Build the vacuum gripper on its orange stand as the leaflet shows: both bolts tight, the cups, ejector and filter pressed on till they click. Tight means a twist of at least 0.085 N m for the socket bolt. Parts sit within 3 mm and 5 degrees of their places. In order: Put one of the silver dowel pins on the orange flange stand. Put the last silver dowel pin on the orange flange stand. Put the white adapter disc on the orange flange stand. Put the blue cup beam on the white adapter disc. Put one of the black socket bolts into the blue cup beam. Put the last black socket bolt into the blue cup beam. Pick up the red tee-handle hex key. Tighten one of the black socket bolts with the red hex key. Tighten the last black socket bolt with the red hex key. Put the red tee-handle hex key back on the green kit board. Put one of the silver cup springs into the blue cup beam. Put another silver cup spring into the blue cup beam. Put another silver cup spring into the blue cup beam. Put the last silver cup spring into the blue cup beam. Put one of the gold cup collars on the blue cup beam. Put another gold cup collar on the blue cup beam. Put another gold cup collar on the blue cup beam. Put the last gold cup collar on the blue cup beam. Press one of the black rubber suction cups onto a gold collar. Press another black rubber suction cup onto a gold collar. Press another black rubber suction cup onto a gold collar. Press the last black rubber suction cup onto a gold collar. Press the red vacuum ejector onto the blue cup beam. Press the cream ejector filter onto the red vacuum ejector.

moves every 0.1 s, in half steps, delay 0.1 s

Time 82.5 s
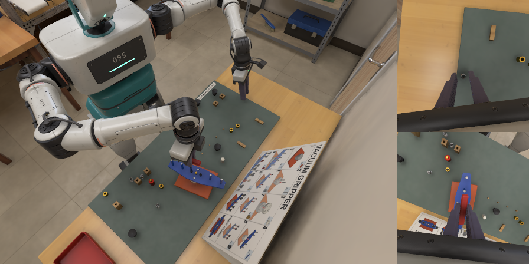C558 R496671329500600499537500593015e421613320 L555705428519598492462500408030e527629507

R498506500500546502500
R498506500500586502500
R498506500502604502500
R498506500502608500500
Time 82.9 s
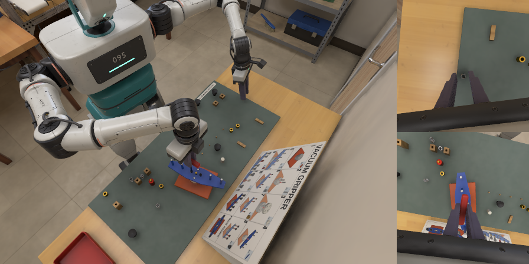C558 R495672329500600499564500577015e421613319 L555705428519598492462500408030e527629507

R498506500500610502500e501490504
R500506502500610502500
R498506502500608502500
R498506500500608500500
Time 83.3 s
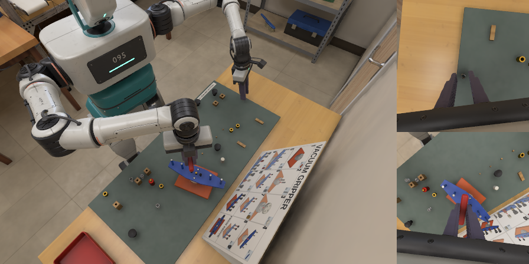C558 R495672329500600499600500506015e421611320 L555705428520598492462500408030e527629507

R498506500502610500500
R500506500502610500500
R500506500500608502500
R500506502500608502500e501488506
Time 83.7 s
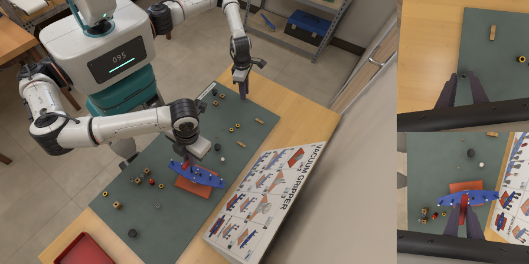C558 R495672329500600500573500432015e421610320 L555705428520598492462500408030e527629507

R498506500500610500500
R498506500500610500500
R500506500500608500500
R500506500500608500500
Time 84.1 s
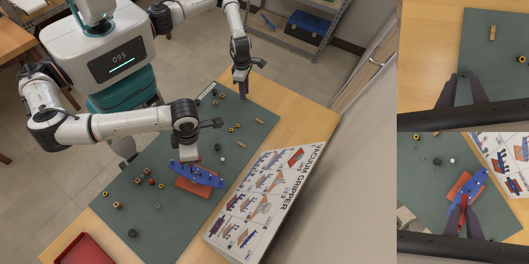C558 R495672329500600500501500400015e420607321 L555705428520598492462500408030e527629507

R500506500500610500500
R500506500500610500500
R500506500500610500500
R500506500500608500500e502482508
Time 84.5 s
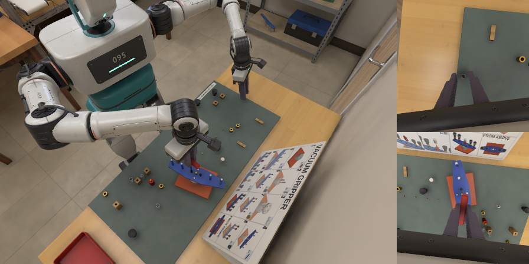C558 R495672329500600500428500430015e420605321 L555705428520598492462500408030e527629507

R500506500500608502500
R500506500500610502500
R500506500500610500500
R498506500500608500500
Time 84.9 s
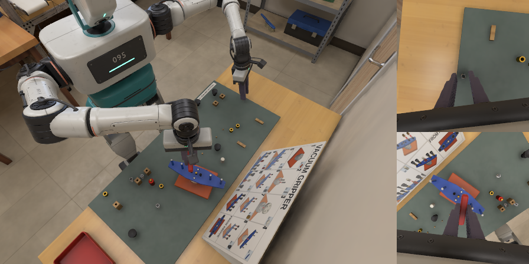C558 R495672329500600500400500504015e420601323 L555705428520598492462500408030e527629507

R498506500500608502500
R500504500500602502500
R498504500500564502500
R498504500500524502500
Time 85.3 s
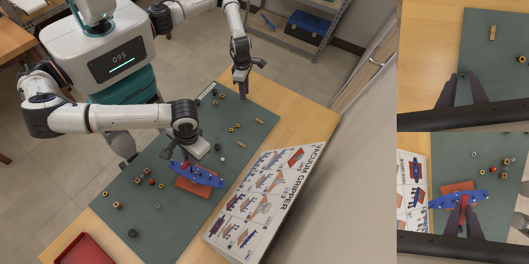C558 R495672329501600500432500573015e420599324 L555705428519598492462500408030e527629507

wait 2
R498502500
R498498500
R498494500
R498490500500494500500
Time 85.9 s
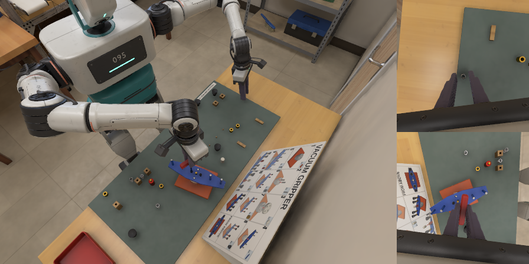C558 R496672329500600500440500580015e420598325 L555705428519598492462500408030e527629507

R498492500498456500500
R500498500500414500500
R502500500500396502500
R502500500500394500500
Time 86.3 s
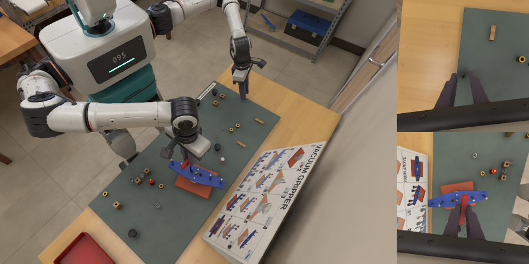C558 R495670329500600500417500556015e420599324 L555705428520598492462500408030e527629507

R500500500500394500500
R500500500500394500500
R500500500500394500500
R500500500500392500500e497506497
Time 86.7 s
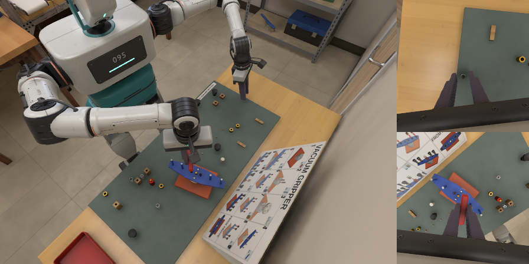C558 R495670329500600500402500479015e421603323 L555705428520598492462500408030e527629507

R500500500500392500500
R500500500500394500500
R500500500500394500500
R500500500500392500500
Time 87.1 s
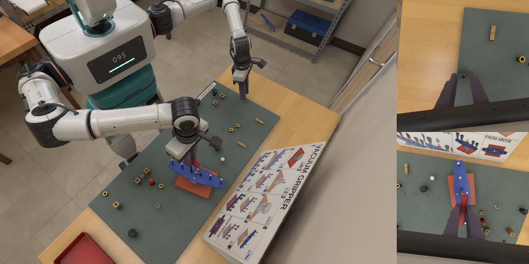C558 R495670329500600500447500415015e421605322 L555705428519598492462500408030e527629507

R500500500502392500500
R500500500500394500500
R500500500500394500500
R500500500500392500500
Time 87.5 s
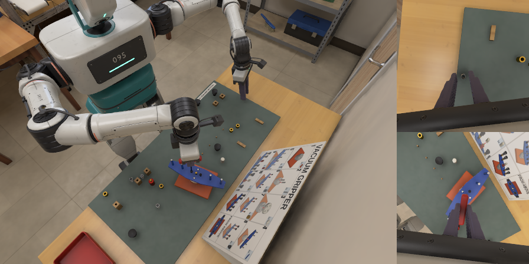C558 R495670329500600500525500403015e421608321 L555705428519598492462500408030e527629507

R500500500500392500500
R500500500500392500500
R500500500500394502500
R500500500500394502500
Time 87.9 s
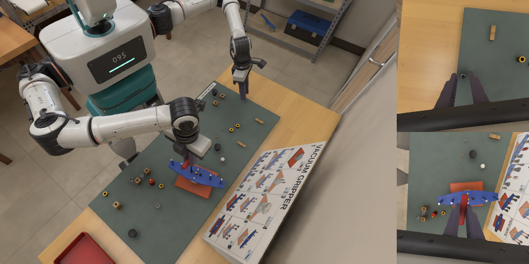C558 R495670329500600500588500452015e421610320 L555705428519598492462500408030e527629507

R500500500500392500500e500500500
R500500500500392500500
R500498500500394500500
R500500500500394500500
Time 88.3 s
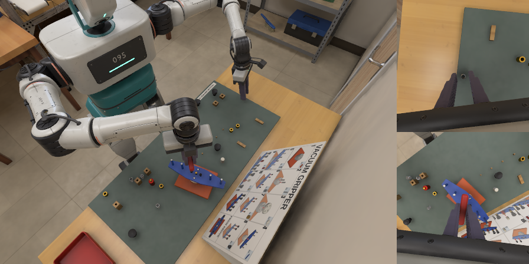C558 R495670329500600500595500531015e421611320 L555705428520598492462500408030e527629507

R500500500500392500500
R500502500500400500500
R500504500500438500500
R500508500498478500500
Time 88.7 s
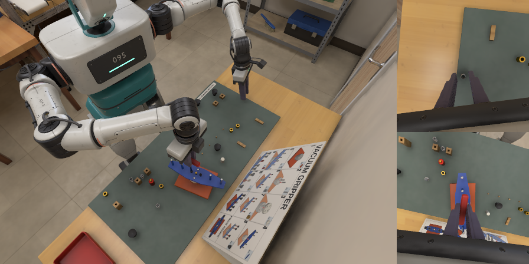C558 R495671329500600500545500589015e421613320 L555705428519598492462500408030e527629507

R500510500
R500512500500508500500
R498508500502546500500
R498506500500586500500
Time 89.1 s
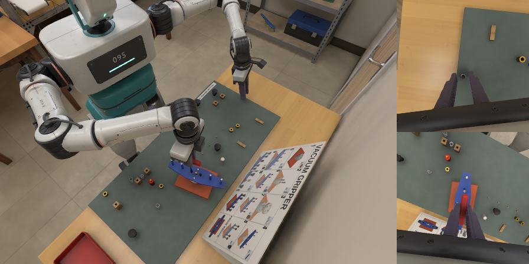C558 R496672329500600499538500592015e421614319 L555705428519598492462500408030e527629507

R498506500500604502500
R500506500502608502500
R498506500502608502500
R498506502500610500500e498488502
